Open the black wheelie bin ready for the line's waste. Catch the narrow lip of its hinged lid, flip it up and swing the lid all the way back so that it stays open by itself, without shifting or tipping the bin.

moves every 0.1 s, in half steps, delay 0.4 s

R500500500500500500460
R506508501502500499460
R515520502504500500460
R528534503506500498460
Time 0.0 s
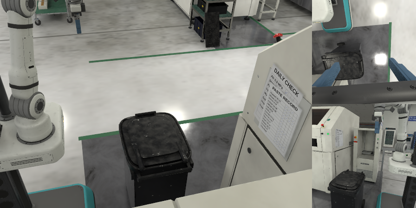C537 R406650606501600501474500597110e379588517

R539550506510500496460
R550568508512498497460
R558582508514498496463
R560592509516498495500
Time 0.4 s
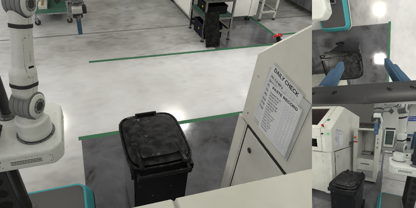C537 R408653607501600503474498597086e379588517

R558596508516496495500
R556598507516496495500
R556600507516496495500
R555600508516496495500
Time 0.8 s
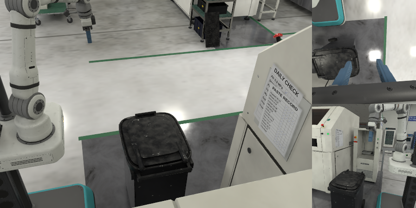C537 R419669608504599511473490596050e382589518

R553600509515496493500
R552600507515496490500
R552600507514494489500
R550600508513496487500
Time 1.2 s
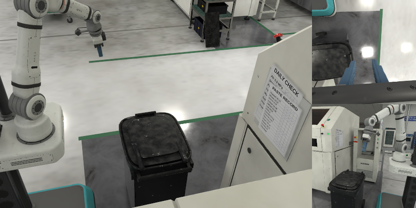C537 R431690610506597522470480593036e387591523

R550602508510496486500
R551602505508496483500
R553602504508498479500
R544586505506500480500
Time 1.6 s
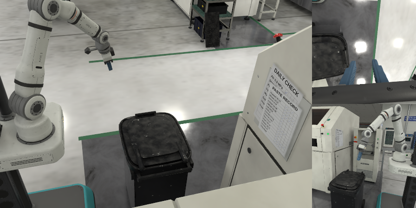C537 R442711612511594532465473590036e396596531

R531564504503500486500
R524548501501500487500
R523544499501502487500
R524548501499502487500
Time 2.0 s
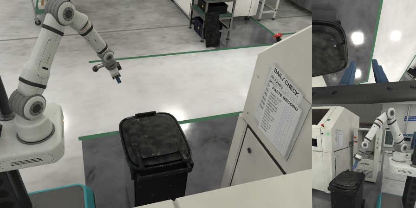C537 R453733613522590538460473587036e406606542

R535566503497504481500
R550588504494508473500
R556600502493510467500
R556598502490512466500
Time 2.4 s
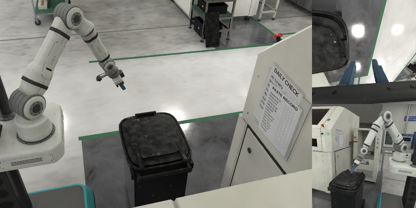C537 R459744613531587539458476587036e412613549

R555590501490514466500
R552584500488516467500
R545570500491516470500
R536552501491514475500
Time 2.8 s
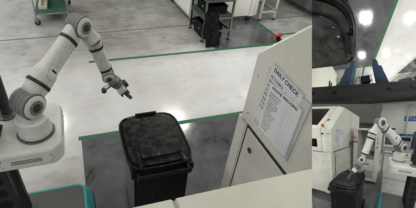C537 R469763614550580533459488591036e418628561

R527536502493510481500
R520524502496508486500
R510512501
hold
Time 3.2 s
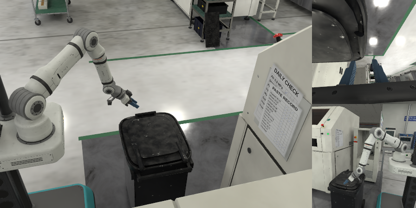C537 R480779614569569520469504595036e421650572

hold
hold
hold
R503506501
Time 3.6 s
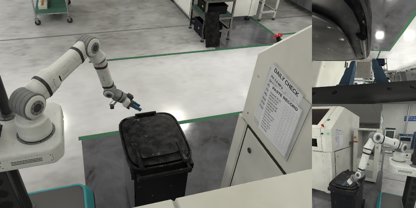C537 R483784614575564514474509596036e421660576

R508516502
R514530503
R521540503
R524544504
R524538504
R518530503
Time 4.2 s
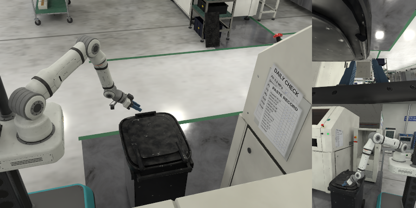C537 R484785614575564515474509596036e422661576

R514520503
R508514502500500500464
hold
hold
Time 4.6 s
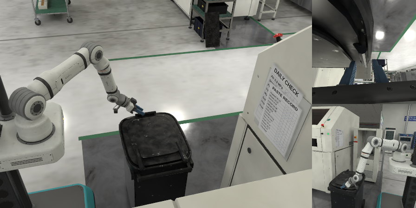C537 R489794615575564514474509596036e425670576

hold
hold
hold
hold
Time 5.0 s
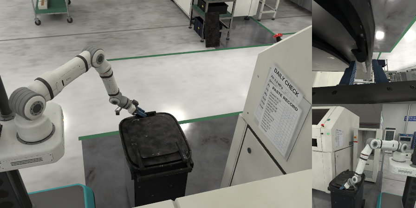C537 R491797615575564514474509596035e426674576

hold
R499492498503500501500
R501476497506500501500
R501454494511500502500
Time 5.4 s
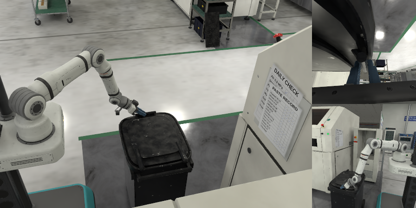C537 R491797615575564514474509596016e426674576

R502434492515500505500
R504418488519500504500
R504402481523500507500
R507390474526502507500
R508388469526502507500
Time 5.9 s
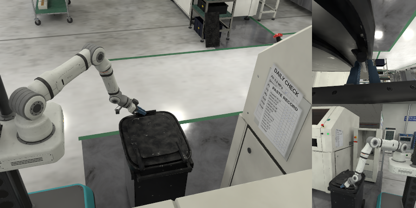C537 R491793615575564517474504596016e427669575

R510392463526502507500
R512394459528502506500
R513396454528502506500
R514398448528502506500
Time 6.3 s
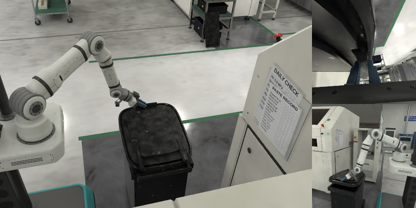C537 R492773611572564528474487596016e428650567

R517400444526502507500
R518404439526502507500
R520408435527502504500
R520412430527502504500
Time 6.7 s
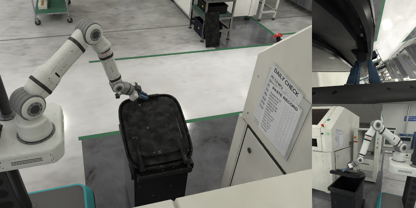C537 R494752603568561541475466591016e429630553

R521416425528504503500
R522420422528504503500
R524424418528502506500
R523428414528502506500
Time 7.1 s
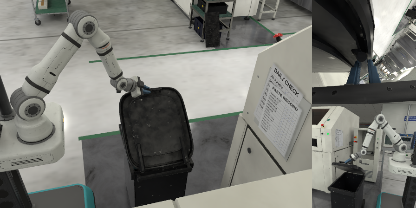C537 R498732590564555553478447582016e429615535

R524434411528502506500
R525438408529502505500
R524444404529502505500
R525448401528502506500
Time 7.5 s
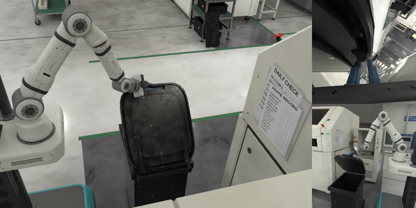C537 R502716573561546564481430569016e427606518

R525456401528502506500
R525460398528502506500
R526466396529500505500
R527472393529500505500
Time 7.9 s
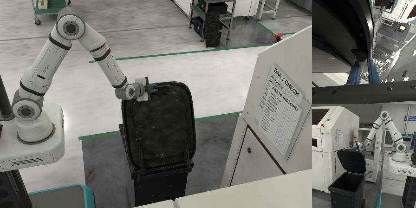C537 R507703554559536573486416553016e426602503

R527480393529500505500
R527486393528502506500
R528494392528502506500
R527500390528502506500
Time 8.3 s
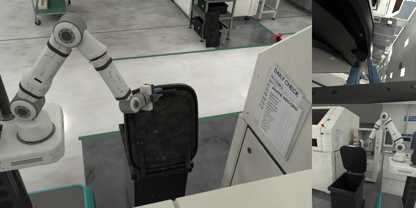C537 R513695532556523579490407535016e429603489

R527506390528502506500
R528514392528502506500
R528520392528502506500
R527526393527502504500
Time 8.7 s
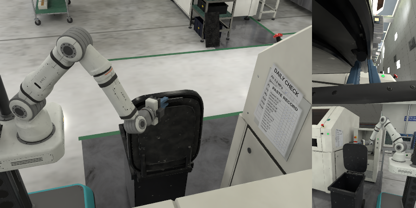C537 R518692509555510583496401514016e435610475

R525530401525502506500
R522532412522502505500
R518532427519502504500
R515530441514502503500
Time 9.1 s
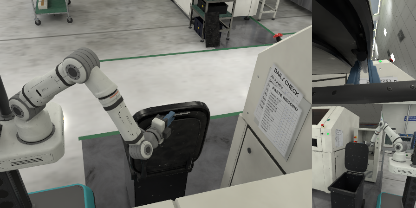C537 R524694486554495584502400493016e443622460

R511526458510500501500
R508520469504498500500
R505514482501498497500
R501508494
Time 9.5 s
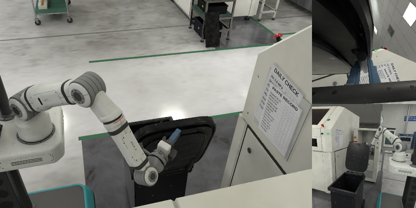C537 R529700467554483582506403475016e448637448

hold
hold
R501504502499500498500
R501506497
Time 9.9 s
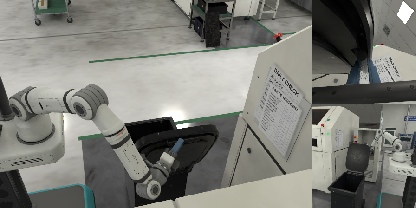C537 R531704460553478582507405470016e449645444

R501508494502500499500
R503508493
R501508494502500499500
R501508494502500499500
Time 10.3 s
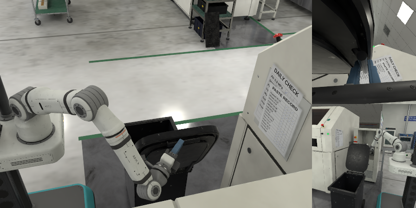C537 R531704459553478582507405470016e450646443

R501508494502500499500
R501508494502500499500
R501508494502500499500
R503508493502500499500
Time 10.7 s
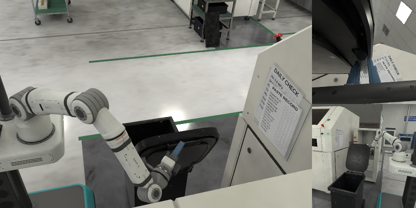C537 R532705457553477582508406468016e450648442

R503508493502500499500
R500500500500500500500
R499502503
hold
